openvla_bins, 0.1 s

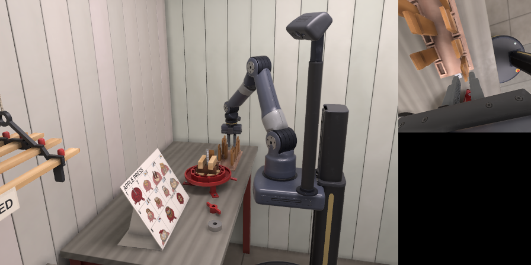R 188 71 1948, 4 95 31, 96 5 -27, 20. Base. Camera 817, -3 -95 -31

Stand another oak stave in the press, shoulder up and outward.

128 132 130 128 128 128 46 128 128 128
